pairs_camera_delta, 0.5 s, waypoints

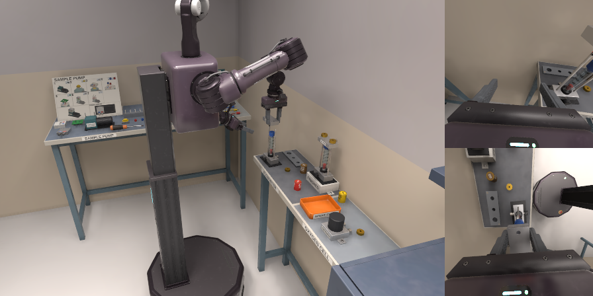R 240 -129 1502, 2 89 46, -94 17 -29, 44. L 132 -108 1677, 83 30 48, 33 43 -84, 92. Base. Camera 805, -2 -89 -46

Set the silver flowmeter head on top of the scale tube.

R: position x=+1 y=+2 z=-2 rotation rx=+0.0 ry=+0.0 rz=+0.0 grip=-6 | L: position x=+1 y=+1 z=-2 rotation rx=+0.0 ry=+0.0 rz=+0.0 | base forward=+0 left=+0 turn_left=+0.0
